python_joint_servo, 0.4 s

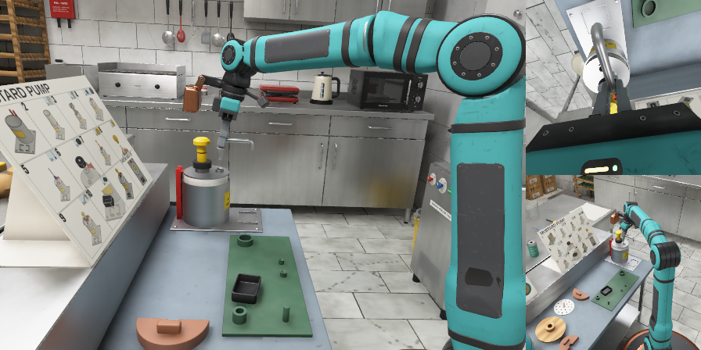R joints 65 5 92 9 75 -47, 385 -606 244, 19 -6 -98, 34 94 1, 11. Camera 666 336 469, -38 -87 -31, -92 38 5
arm.servo_j([1.128, 0.096, 1.597, 0.156, 1.305, -0.813])
arm.gripper.move(0.011)

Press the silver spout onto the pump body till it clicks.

arm.servo_j([1.149, 0.127, 1.560, 0.155, 1.310, -0.833])
arm.gripper.move(0.000)
